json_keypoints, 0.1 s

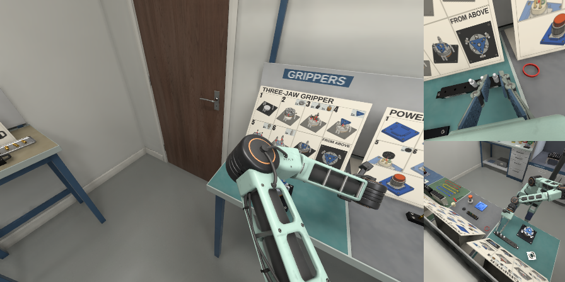R 660 -42 61, 78 -1 -62, 0 -100 1, 26. Base. Camera -5 180 605, 70 41 -59, 51 -86 0
{"arm": {"points": [566.5, -41.4, 135.4, 660.4, -19.4, 60.5, 660.5, -65.2, 61.1]}, "base": [0.0, 0.0, 0.000]}

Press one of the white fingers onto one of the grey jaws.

{"arm": {"points": [573.7, -41.6, 124.4, 667.7, -19.8, 49.5, 667.6, -65.6, 50.1]}, "base": [0.1, 0.0, 0.000]}
